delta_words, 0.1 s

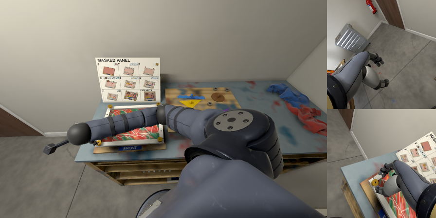R -339 538 271, 0 100 0, -56 0 83, 35, tips 14 22 124, 24 72 126, 6 72 126, -10 40 65, -22 40 59. L -633 315 -26, 7 100 -2, 97 -8 -21, 52, tips 15 -13 124, 24 -80 125, 6 -80 125, -10 -40 66, -21 -40 59. Base. Head -46 49. Camera 1498, 0 75 66, 100 0 0

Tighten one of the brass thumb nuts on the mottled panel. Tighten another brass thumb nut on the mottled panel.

R up 6 tipaway 0 open 1t500500500i500500500m500500500r500500501l501499501 L right 0 close 1t500500500i500500500r500500500l500500500 E501500
